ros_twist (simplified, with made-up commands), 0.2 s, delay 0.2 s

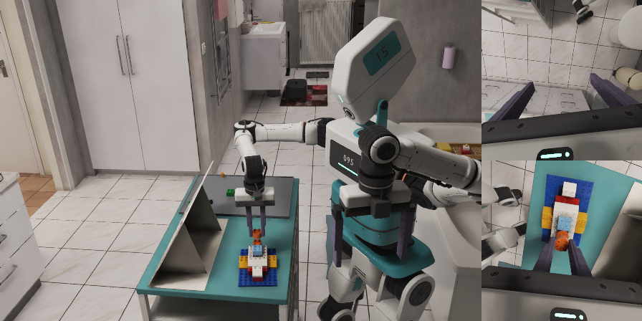R 405 -149 109, -1 0 -100, 88 -47 -1, 30. L 420 421 400, 0 0 -100, -94 34 0, 128. Base. Camera 972 1015 1016, -37 -82 -44, -90 43 -6

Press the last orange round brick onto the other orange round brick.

right_twist: {linear: {x: 0.005, y: 0.004, z: -0.011}, angular: {x: 0.00, y: 0.00, z: 0.00}}
right_gripper: {position: 0.000}
left_twist: {linear: {x: 0.000, y: 0.000, z: 0.000}, angular: {x: 0.00, y: 0.00, z: 0.00}}
left_gripper: {position: 0.128}
cmd_vel: {linear: {x: 0.000, y: 0.000}, angular: {z: 0.00}}
